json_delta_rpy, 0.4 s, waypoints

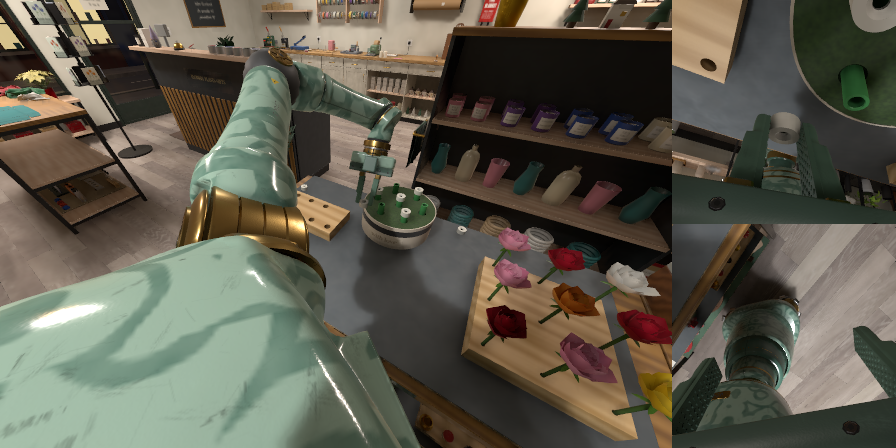R 354 -210 302, 0 0 -100, 0 -100 0, 110. L 348 520 143, -33 -35 -88, 75 -66 -2, 24. Base. Head 70 43. Camera 102 79 510, 25 69 -68, 94 -34 0

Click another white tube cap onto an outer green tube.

{"right": {"position": {"x": 0.0, "y": -0.4, "z": -0.1}, "rotation": {"roll": 0.1, "pitch": 0.0, "yaw": 0.0}}, "left": {"position": {"x": 55.4, "y": -4.0, "z": 22.4}, "rotation": {"roll": 0.1, "pitch": -0.5, "yaw": -0.1}, "grip": 0.00}, "head": {"pan": -0.1, "tilt": 0.0}}
